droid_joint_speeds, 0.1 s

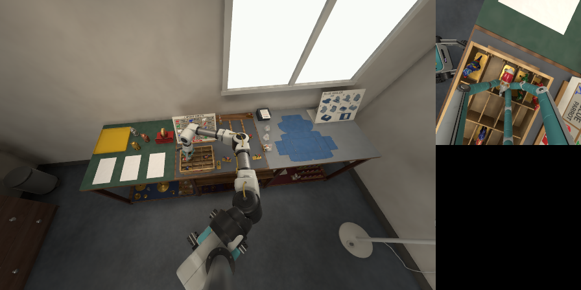R joints 67 49 -76 76 -101 75 -111, 609 -257 66, 8 11 -99, 73 -68 -1, 16, tips 0 -28 202, 9 3 201, -5 2 198. Torso joints 390. Base. Head -44 58. Camera 43 -57 1140, 38 -36 -85, -69 -72 0

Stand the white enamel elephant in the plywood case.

[0.00, 0.00, 0.00, -0.01, 0.00, 0.00, -0.01, 0.93, 0.000, -0.030, 0.010, 0.020, 0.000, 0.010, 0.000, 0.000, 0.000, 0.000, 0.000, 0.000, 0.00, 0.00, 0.00]
